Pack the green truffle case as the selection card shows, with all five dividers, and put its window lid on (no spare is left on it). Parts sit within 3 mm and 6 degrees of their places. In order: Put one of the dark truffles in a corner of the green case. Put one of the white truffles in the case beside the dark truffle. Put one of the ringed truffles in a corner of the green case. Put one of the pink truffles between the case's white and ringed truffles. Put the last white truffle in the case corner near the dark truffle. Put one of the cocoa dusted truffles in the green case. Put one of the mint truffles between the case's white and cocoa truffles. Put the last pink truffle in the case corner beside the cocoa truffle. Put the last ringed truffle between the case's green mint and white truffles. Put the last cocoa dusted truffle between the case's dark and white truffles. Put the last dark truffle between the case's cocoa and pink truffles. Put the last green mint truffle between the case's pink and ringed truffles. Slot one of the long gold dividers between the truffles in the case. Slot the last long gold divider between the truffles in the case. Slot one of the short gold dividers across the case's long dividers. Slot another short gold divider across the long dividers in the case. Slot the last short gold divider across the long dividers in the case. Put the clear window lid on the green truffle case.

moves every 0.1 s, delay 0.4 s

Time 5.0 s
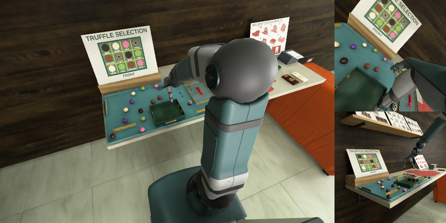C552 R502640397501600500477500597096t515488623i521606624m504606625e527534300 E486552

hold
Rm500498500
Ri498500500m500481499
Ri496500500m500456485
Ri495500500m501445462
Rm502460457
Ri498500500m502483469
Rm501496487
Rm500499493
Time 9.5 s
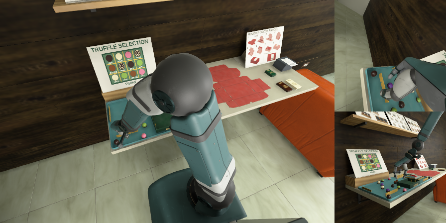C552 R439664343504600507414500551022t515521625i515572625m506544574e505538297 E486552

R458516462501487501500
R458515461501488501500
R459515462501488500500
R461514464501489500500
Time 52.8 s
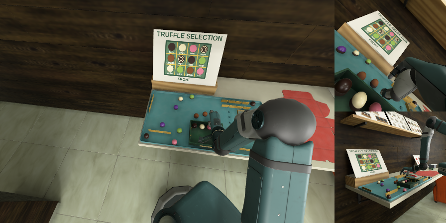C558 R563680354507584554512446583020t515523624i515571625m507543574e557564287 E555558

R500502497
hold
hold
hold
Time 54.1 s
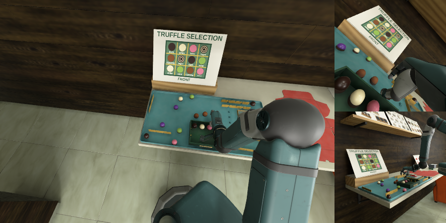C558 R564679354507589546513454588020t515523624i515571625m507543574e557560283 E555558

R470500534491493501500
R466503539492493501500
R465503541492493500500
R464503540493493500500
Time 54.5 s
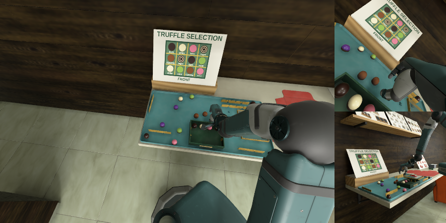C558 R561674357503597523512477596022t515521624i515573625m507543574e555552276 E555558

R463505540494494500500
R464507540495495500500
R465509539497495500500
R467511536499495500500
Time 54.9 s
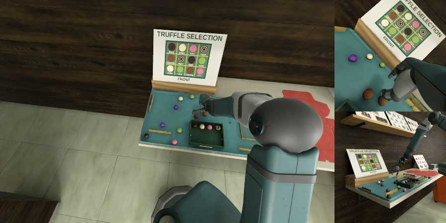C558 R548675373501600509502491600022t515521624i515573625m507543574e549558282 E555558

R470511532499496500500
R478509524500497500500
R486506515
R494503506
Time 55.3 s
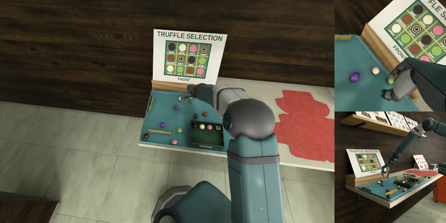C558 R533678390500600501493499600022t515521624i515573625m507543574e543571292 E555558

hold
hold
hold
R500506500500500500500
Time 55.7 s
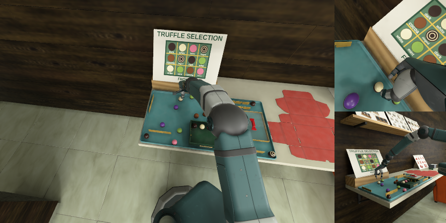C558 R523682401500600499488501599022t515521624i515573625m507543574e539584297 E555558

R501513500
R501520500
R500521500t500504500i500496500
R500517500
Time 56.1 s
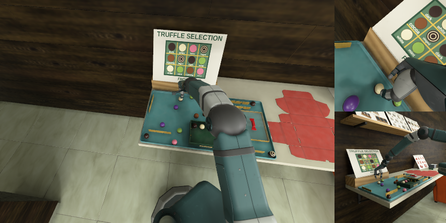C558 R522682402500600500488500599022t515521624i515573625m507543574e538585298 E555558

R500510500t500504500i500496500
R501505499t500503500i500496500
Rt500503500i500496500
Rt500503500i500496500
